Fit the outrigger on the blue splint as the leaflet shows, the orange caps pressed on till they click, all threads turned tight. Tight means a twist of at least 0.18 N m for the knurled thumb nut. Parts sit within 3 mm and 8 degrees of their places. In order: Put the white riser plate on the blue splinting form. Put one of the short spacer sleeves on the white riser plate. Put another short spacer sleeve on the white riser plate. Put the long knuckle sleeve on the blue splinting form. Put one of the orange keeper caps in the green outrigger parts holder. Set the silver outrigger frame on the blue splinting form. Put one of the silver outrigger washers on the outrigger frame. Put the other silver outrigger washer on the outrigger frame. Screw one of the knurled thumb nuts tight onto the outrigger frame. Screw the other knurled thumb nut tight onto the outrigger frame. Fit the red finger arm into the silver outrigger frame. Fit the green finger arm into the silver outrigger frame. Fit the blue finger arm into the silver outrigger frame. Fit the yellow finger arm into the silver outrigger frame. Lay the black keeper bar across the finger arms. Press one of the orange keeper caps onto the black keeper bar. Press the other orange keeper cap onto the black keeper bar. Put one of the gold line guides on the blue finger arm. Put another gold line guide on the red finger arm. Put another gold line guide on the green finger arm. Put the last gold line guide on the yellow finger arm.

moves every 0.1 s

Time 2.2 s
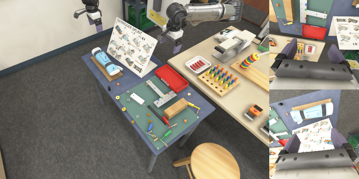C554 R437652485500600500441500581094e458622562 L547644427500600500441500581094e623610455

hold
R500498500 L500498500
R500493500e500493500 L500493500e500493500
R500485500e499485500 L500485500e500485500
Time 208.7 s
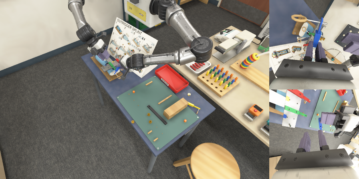C554 R456674436553583483579445475026e407618519 L474688437435562544441422522011e583635409

R505504494499506496500 L482489529504501507500
R508509495 L489492520503500505500
R506507496500500500500 L495496509e494498498
L499499503
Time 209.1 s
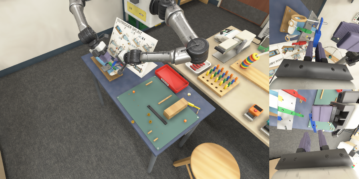C554 R459676434554582481577443473026e407620518 L470685444431556546446418519011e578635408

R499500500
hold
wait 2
L500500499
hold
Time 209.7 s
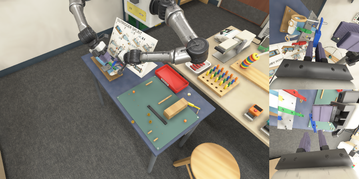C554 R458676434554582481577443473026e407620518 L470685444431556546446418519011e578635408

L500500499
hold
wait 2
R506508498499500499500
R511516495499500498500
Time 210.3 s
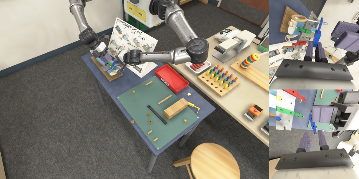C554 R460678433555581481577442473026e408621518 L470685444431556546446418519011e578635408

R514519494
R513517495 L500500500
R510514497
R506510498
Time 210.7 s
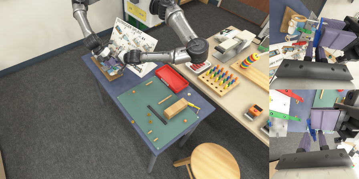C554 R465685432555581481576441473026e411626515 L470685444431556546446418519011e578635408

R503505499
R501502499
hold
hold
R500499500500500499474
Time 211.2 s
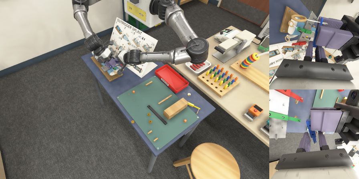C554 R465686431555581481576441473026e412627514 L470685444431556546446418519011e578635408

hold
hold
hold
hold
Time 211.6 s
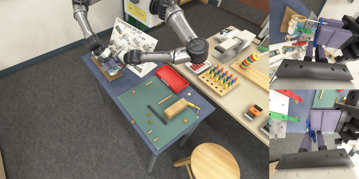C554 R465686431556581481576441473016e411628514 L470685444431556546446418519011e578635408

hold
hold
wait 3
L500501500500501500515
hold
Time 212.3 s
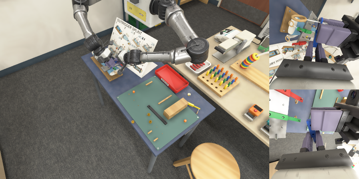C554 R465686431556581481576441473013e411627514 L470685444431556546446418519011e579635408

R500500500500499500500
L499500501
hold
hold
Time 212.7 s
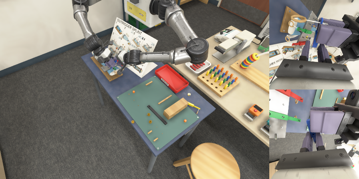C554 R465686431556581481576441474013e412628514 L470685444432556546446418519026e578635408

hold
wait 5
L507494496
L516489490
R501500500 L528492485498504498500
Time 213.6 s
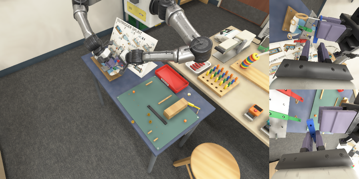C554 R465686431556581481576441474013e411628514 L475682441432557547446419520026e583634409

R501500501 L537499483496510495500
R499499502501497502500 L541506483495513494500
R497498504501494504500 L543511483494515493500
R496497506501490506500 L544513483493516493500
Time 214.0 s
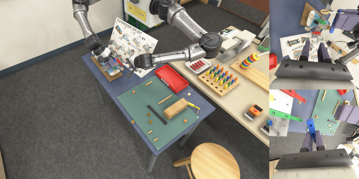C554 R465685433554583485580444478013e412627514 L493685434448567554444426538026e594632415

R495498509502487508500 L543513484493517493500
R494498509502485510500 L543514483492516494500
R494498508502484510500 L543514483492516494500
R495498507501484510500 L544514483492516494500
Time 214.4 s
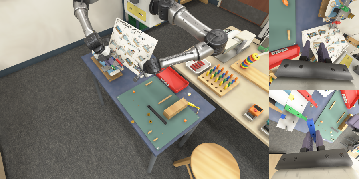C554 R462685436543590498590457496013e414623512 L512691427468576556450436558026e602631419

R495499507500485510500 L543513483491516495500
R495501507500485510500 L543513482491516496500
R495502506499484510500 L543513482491516496500
R495501505498485510500 L542513482490516496500
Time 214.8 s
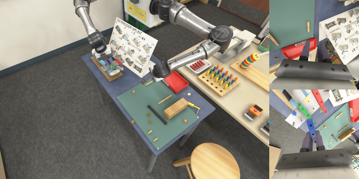C554 R460685439529596505594471519013e417619510 L531696420485585550463448577026e608629424

R495502505498485510500e503494499 L542513482490516497500e515499513
R496504504498485510500e508489496 L542513482490516498500
R496505504497484510500 L542512481490516499500
R496505503496484509500 L542512481490515499500
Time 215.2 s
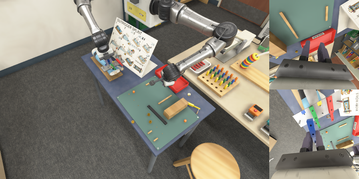C554 R458687441512599506590486542013e420615509 L550702412498592539482461590026e615628430

R496506503496485509500 L541512481490515500500
R496508503495486508500 L540512482490516500500
R497511502495488507500 L541512481490516500500
R498515501497493504500 L541512482491516501500e515498517
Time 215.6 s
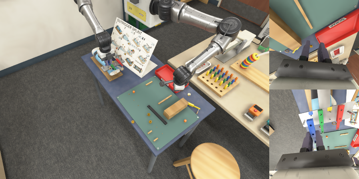C554 R456691442501600500581499559013e421613509 L568707404506597525505475597026e621625437

R499517501 L540512481491516502500
R499512501 L540512481490515503500
L540512482490515503500
L538514482491516504500
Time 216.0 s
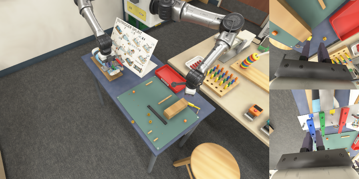C554 R456695442500600500580500560013e421615508 L586713396505599509528489595026e627624445

L535518483491516505500
L529522486492515505500e504504506
L522525489493514504500e503507504
L513521493494511503500e500506500
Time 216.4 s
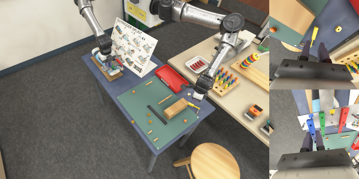C554 R456695442500600500580500560013e421615508 L597723390499600498549502587026e629625448

L507515496496507503500
L503508498498504502500
L501502499
hold
hold
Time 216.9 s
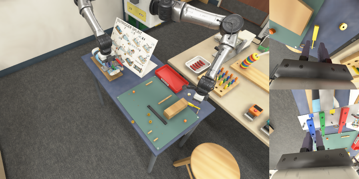C554 R456695442500600500580500559013e421615508 L599726390497600495553506585026e628626447

R501507500 L499509500
R501513499 L499518499500500499500
R500514499 L499520499
R500511500 L500518499
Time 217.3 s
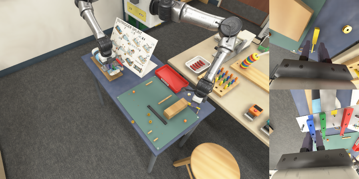C554 R456699442500600500580500559013e421618507 L598732389498600495553505584026e626627443

R500509501 L500514499
R500508500 L500509499
R500507500 L500504500
R501506500
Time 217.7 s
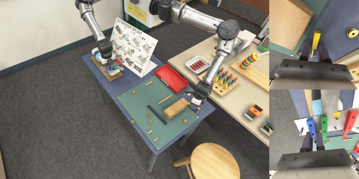C554 R456703442500600500580500559013e421621507 L598736389498600495553505585026e623629440

L500500500
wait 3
R500500499500500500510 L500500500500500500474
R500500499500500500507
hold
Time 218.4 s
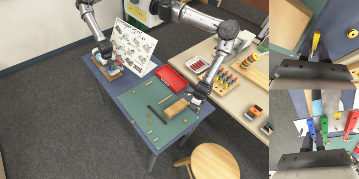C554 R456704442500600500580500559013e422621507 L598736389498600495553505585026e623629440

hold
hold
hold
L500500500
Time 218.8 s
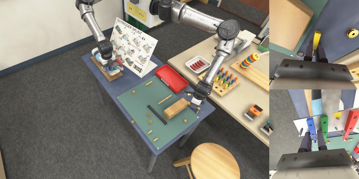C554 R456704442500600500580500559020e422621507 L598736389498600495553506585012e623629440

hold
hold
hold
R500493500 L500490500
R500485501500499500500 L499478501501499500500
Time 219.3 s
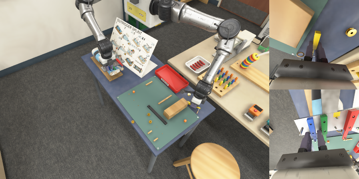C554 R456701442500600500580500560020e421621507 L598733389498600495553505585011e624628441

R501480502499497501500 L496467503504496498500e512494517
R502479503499495502500 L491460506508494495500
R502482503497492504500 L481462511510492494500
R501487503496489505500 L471469516512491494500
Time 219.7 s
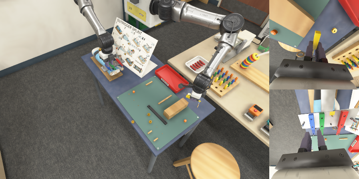C554 R457693443496600496574506567020e421613508 L592717393504600507544492589011e628625446

R501489504495487505500 L461476521512491495500
R502489504495487505500 L455482523510492496500
R504489505495487505500 L453486524509493496500e489507484
R504488505495487504500 L453488524509493497500
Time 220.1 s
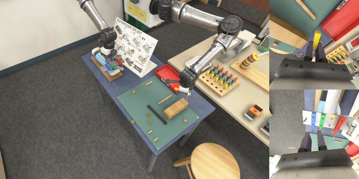C554 R458688445490599487558516580020e420607510 L573709402509597522532476592011e624625441

R504488506494487504500 L452489524510493497500
R503489506494487504500 L452490524511492497500
R504490505494487503500e499485507 L452489524511492497500
R504490504494487503500 L453488524511492498500
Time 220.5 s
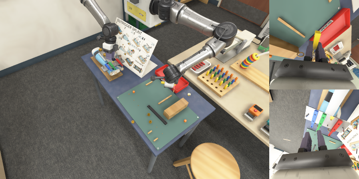C554 R460684447489596476540527588020e419600513 L552704413509592538520461590011e615628430

R504490505494487503500 L452488524511492498500
R504490505493487502500 L452488524511492498500
R505490505493487502500 L452488524511492499500
R505489505493487502500 L453489524511492499500
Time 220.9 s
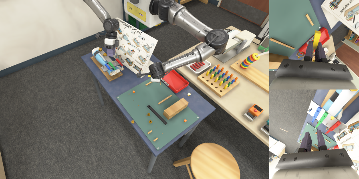C554 R462679450492593464521537590020e417595517 L530699423506584553508446584011e603631420

R506489505493487502500 L452489524511492499500
R505490505493487501500 L452488524511492500500
R505492503493487500500 L452488523511492500500e466504483
R505494502493488500500 L452488523511492500500e464502484
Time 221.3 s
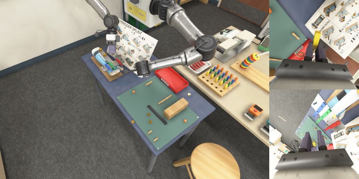C554 R464675452499588453503547588020e414592521 L509694433500574567498433574011e589634412

R505495502493488500500 L452487522511492501500
R504496501493487500500 L452488523511492502500
R504497500494488500500 L453489523510492502500
R504500499495490499500 L457489521509493501500
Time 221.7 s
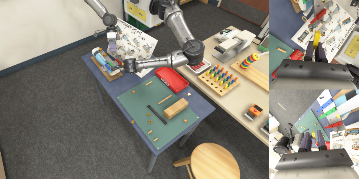C554 R466673452508583445487556582020e410593524 L488688443490563577492422562011e573637406

R505505496497494499500 L467491515508494501500
R503509494e502507494 L478494510505496501500
R502507495e503503495 L490497504502498501500
L497499501
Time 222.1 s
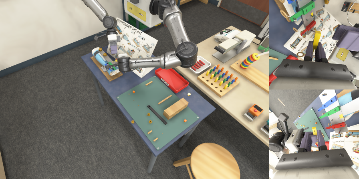C554 R467676450511582444485557581020e410596523 L480686446486557581490418556011e565639405

R500500500
hold
R500501499
R501508494
R502516489499500500500
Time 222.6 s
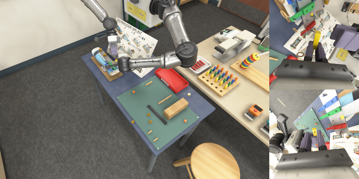C554 R467679448511582444485557581020e410597522 L480686447486557581490418556011e565639405

R502519487
R501518488
R501513491
R501509494
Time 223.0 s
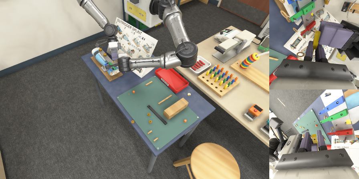C554 R468685444511582443485558580020e412605518 L480686447486557581490418557011e565639405

R501505496
hold
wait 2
R500499500500500500480
hold
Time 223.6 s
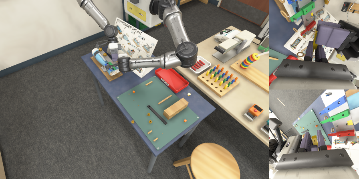C554 R468686443511582443485558580020e412606517 L480686447486557581490418557011e565639405

R500500500
hold
hold
hold
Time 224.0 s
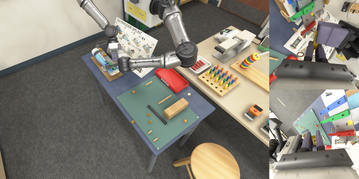C554 R468686443511582443485558580013e412606517 L480686447486557581490418557011e565639405

hold
hold
L500500500500500500515
hold
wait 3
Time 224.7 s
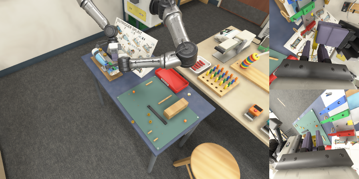C554 R468686443511582443485558580013e412606517 L480686447486557581490418557026e565639405

hold
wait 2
L501494492
L504489482
L512494472496504500500
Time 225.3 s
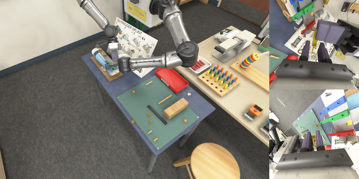C554 R468686443511582443485558580013e412606517 L481684443485558581490418557026e567638405

R500500500 L520502467492509499500e506490500
R499500502502503500500e503496499 L525510466490512499500
R497500504504507500500e504493498 L527515466488513499500
R497501506506511500500e505494497 L528518467487514500500
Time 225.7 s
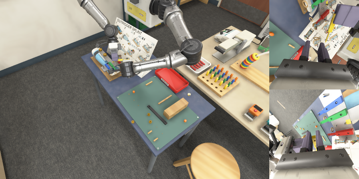C554 R468686444508583445489556582013e413605516 L491687428498569573499427569026e570634405

R496501508507513500500e507494496 L528519467487514501500
R495501509508515500500 L528519467487514501500
R495501509509516500500 L527518467487514501500
R496501509509516500500 L527518466487514502500
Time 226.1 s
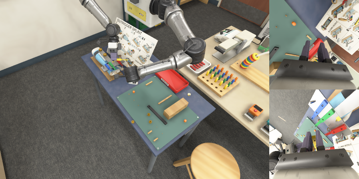C554 R466687447497589455508545589013e416602515 L503695414511581557515442580026e574634406

R496500509509516499500 L527518466488514503500
R496501509509516498500 L527518467488514504500
R496501510509516497500 L526517467488514505500
R496501510508515497500 L526517467488514505500
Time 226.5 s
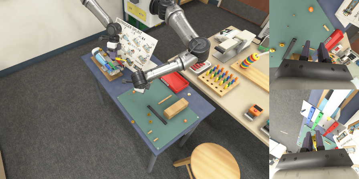C554 R464687452490595469531532589013e417602514 L515703399516591539536458583026e580634408

R496501510508516497500 L526517466488514505500
R496501510508516496500 L525516466489513506500
R496501510508516495500e499500501 L525516467490513507500
R497501510507516495500e497502502 L524516467490514508500
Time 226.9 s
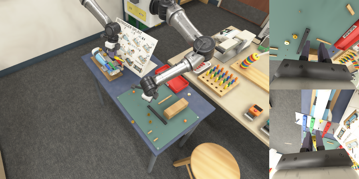C554 R462687456490598484554519582013e417602514 L527710385514597520556476579026e587635411

R498501509507515495500e496504502 L524517467490514508500
R498502508507515494500 L524516469490513508500
R498503507507516494500 L522514471491512508500
R498506507506515494500 L516511478494509506500
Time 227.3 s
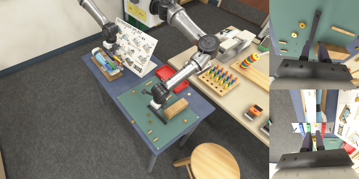C554 R461688460495600496573506568013e414605515 L537717371504600504573494568026e593635414

R498509507504512495500 L511507485496506505500
R498514505502507497500 L505504492
R499517501 L501501498499501501500
R500512500
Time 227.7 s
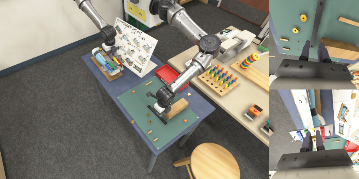C554 R460694462500600500580499559013e412610515 L540719367500600500577500564026e594635415

R500504500
L500500500
hold
R500501500 L500500500500500499503
